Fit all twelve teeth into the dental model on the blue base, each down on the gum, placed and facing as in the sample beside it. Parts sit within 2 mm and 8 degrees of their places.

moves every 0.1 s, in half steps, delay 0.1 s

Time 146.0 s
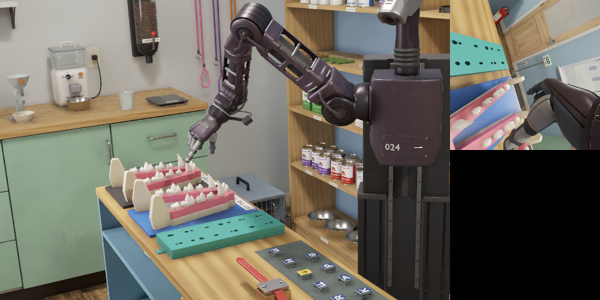C517 R476638704472592527432501426061t513489603i513589604m506537562r492534555l482532550e517547671

hold
hold
hold
hold
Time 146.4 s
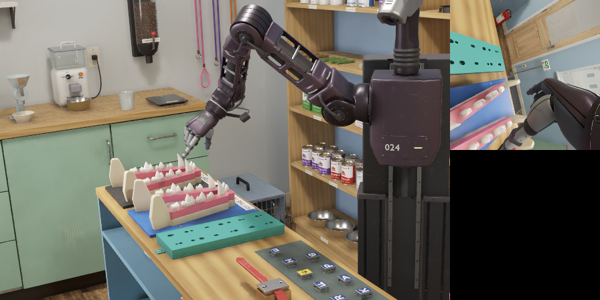C517 R474636703468591527435500424061t513489603i513589604m506537563r492534555l482532550e517548666

hold
hold
hold
hold
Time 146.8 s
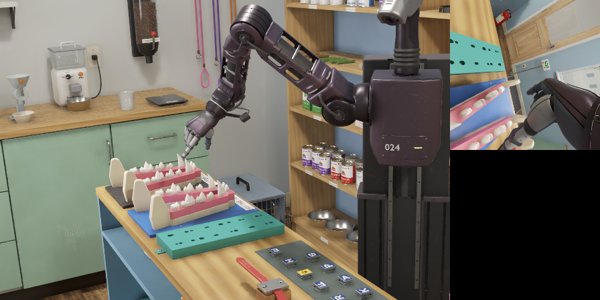C517 R474636703468591527435500424061t513489603i513589604m506537563r492534555l482532550e517548666

hold
hold
hold
